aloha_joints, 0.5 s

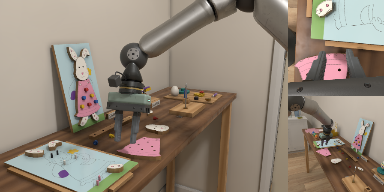R joints 39 49 60 103 -30 51 -71, 541 92 857, -5 30 -95, 98 17 0, 35. Torso joints 449. Camera 160 632 1129, 50 -84 -23, -86 -51 -1
[0.684, 0.850, 1.045, 1.804, -0.517, 0.889, -1.237, 0.31, 0.449]

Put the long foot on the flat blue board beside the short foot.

[0.792, 0.916, 1.011, 1.587, -0.618, 1.092, -1.493, 0.31, 0.449]
